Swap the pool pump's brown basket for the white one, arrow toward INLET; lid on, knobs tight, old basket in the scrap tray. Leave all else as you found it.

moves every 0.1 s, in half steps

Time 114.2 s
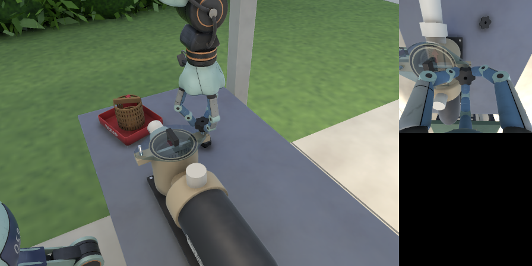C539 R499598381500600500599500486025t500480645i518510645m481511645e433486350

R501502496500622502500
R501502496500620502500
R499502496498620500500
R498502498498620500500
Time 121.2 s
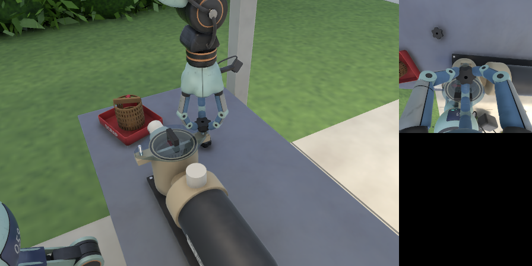C539 R499598380501600501492501400025t500480645i518511646m482510645e433486350

R500498498500620500500i462476465m539480467
R500498498500616502500
R500498498500596502500
R500498498500568500500
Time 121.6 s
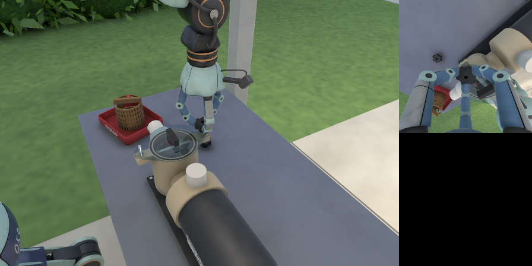C539 R499598380500600501424500435025t500480645i519510646m482511645e433486350

R500498498500538500500
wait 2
Rt500525486i468481476m531483478
Rt500509496i488493494m512494494
R498498498500496500500t500499500i501500500m499500500
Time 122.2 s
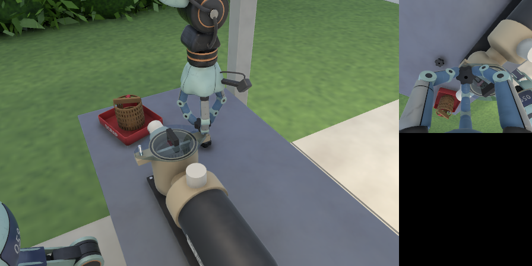C539 R499598380500600501418500443026t500480645i519510646m482511645e433486350

R498498498500486500500t500497500i502501500m498501500
R500498500500446500500t500496500i504502500m497502500
R500500500500404500500t500490500i509505500m492506500
R500500500500384500500i510506500m491506500
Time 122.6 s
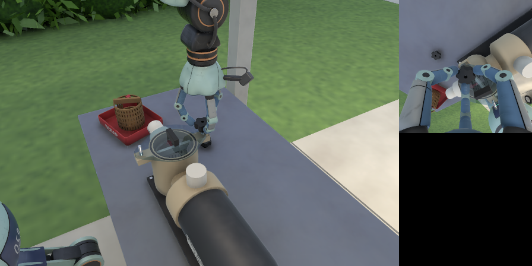C539 R499598380500600500437500423034t500475646i522512646m478512646e433486350

R500500500500380500500i506504501m494504501
R500500500500380500500t500498501
R500500500502380500500
R500500500502380500500i499500500m500499500
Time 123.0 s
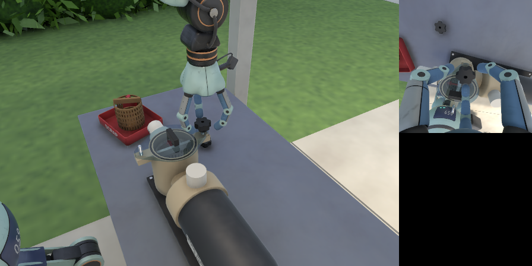C539 R499598380500600500521500402051t500467646i529517647m471517647e433486350

R500500500500380500500
R498500500500380500500
R500500500500382500500
R500500500500382500500
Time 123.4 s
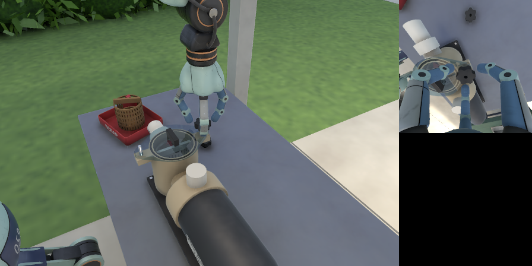C539 R499598380500600500594500465050t500467647i529517647m471516647e433486350

R500500500500380500500
R500500500500382500500
R500500500500382500500
R500500500500382500500
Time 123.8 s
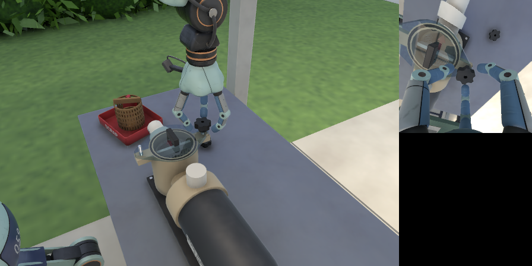C539 R499598380501600500591499542050t500467647i529517647m471516647e433486350

R500500500500382500500
R500500500500380502500
R500500500500382502500
R500500500500382500500
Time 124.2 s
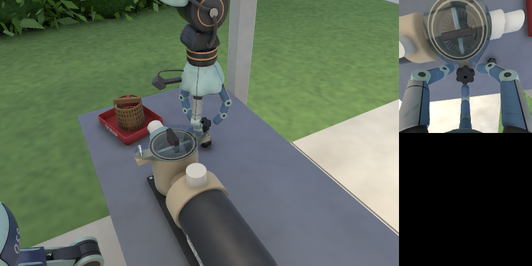C539 R499598380500600500513500599050t500467647i529517647m471516647e433486350

R500500500500380500500
R500500500500380500500
R500500500502382500500
R500500500502386500500
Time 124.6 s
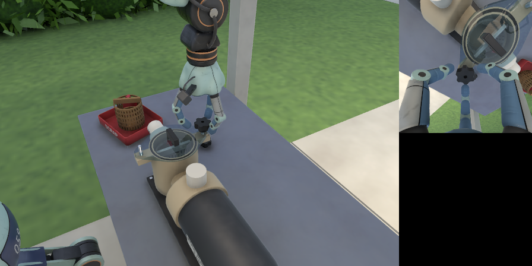C539 R499598380500600500431500572050t500467647i529517647m471516647e433486350

R500500500500402500500
R500500500500442500500
R500500500500480500500
hold
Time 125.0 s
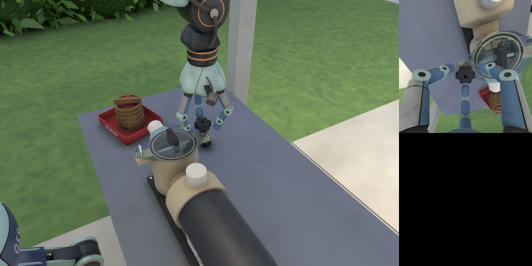C539 R499598380500600500405500533050t500467647i529517647m471516647e433486350

hold
Rt500507500i495496500m506497500
Rt500513500i489493500m511494500
R500500500500506500500t500513500m511494500
R500500500500518500500t500511500i489494500m511494500
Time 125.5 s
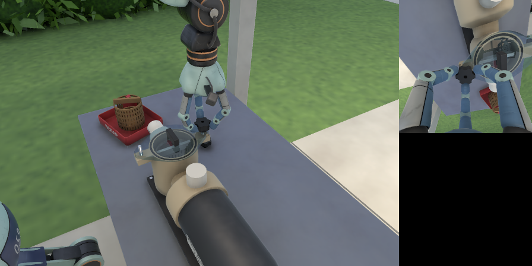C539 R499598380500600500406500534032t500477648i521512647m479512647e433486350

R500500500500556500500t500504498i496498498m504498498
R498502500498596500500t500518490i479488487m520488487
R498502500498614500500t500530480i465480471m533480472
R500500502500620500500t500535476i460478464m538477465
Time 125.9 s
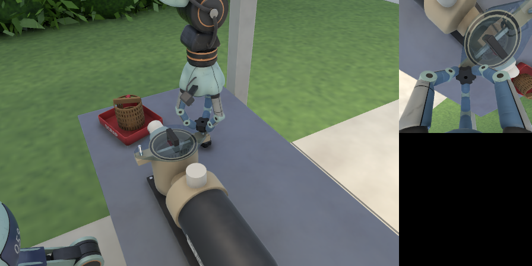C539 R499598380500600500443500582026t500479646i519509646m482511646e433486350

R500498502500618500500i461479466m538477466
R500498502500620500500i460480466
R500498502500618500500t500533478i460481466
R500496502500622498500m537476467
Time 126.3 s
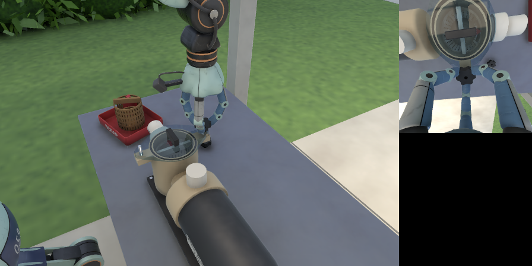C539 R499598380500600500517500598025t500480646i519508645m483512645e433486350

R500498502500620498500
R502498502500618500500
R502496500500620500500
R502498500500620500500i460481466m537475466
